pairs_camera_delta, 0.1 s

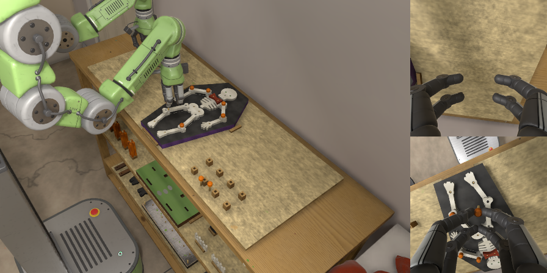R -105 -119 1204, -2 70 72, -30 -69 66, 9, tips 19 -13 146, 18 12 146, -18 4 146, -18 -7 146. L -216 -325 1404, -1 69 72, -70 -52 49, 50, tips 18 33 132, 18 -33 132, -18 -33 132, -18 33 132. Base. Camera 893, 2 -69 -72

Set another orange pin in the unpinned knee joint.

R: position x=-11 y=-9 z=+20 rotation rx=+0.5 ry=-0.2 rz=+0.1 grip=-9 thumb thumb_x=+0 thumb_y=+13 thumb_z=-5 index index_x=+0 index_y=-19 index_z=-9 middle middle_x=+0 middle_y=-19 middle_z=-10 ring ring_x=+0 ring_y=+19 ring_z=-10 | L: position x=+0 y=+0 z=+0 rotation rx=-0.1 ry=+0.0 rz=+0.0 grip=+1 thumb thumb_x=+0 thumb_y=+0 thumb_z=+0 index index_x=+0 index_y=+0 index_z=+0 middle middle_x=+0 middle_y=+0 middle_z=+0 ring ring_x=+0 ring_y=+0 ring_z=+0 | base forward=+0 left=+0 turn_left=+0.0
